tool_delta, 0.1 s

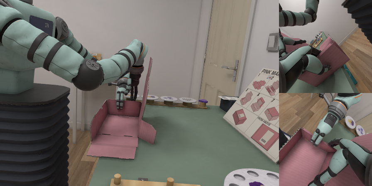R -27 216 866, -14 92 -38, 21 40 89, 81, tips 13 -25 95, 18 103 96, 5 104 95. L -71 278 929, 1 95 -32, -4 32 95, 7, tips 13 -36 103, 18 -55 105, 4 -56 104. Base. Camera 1117, 2 21 98, 100 -8 0

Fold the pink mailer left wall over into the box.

R498500511501500500500t500501499i500500500m499499502 L499500500500500500493t500496498i500501500m500502499 B500500500
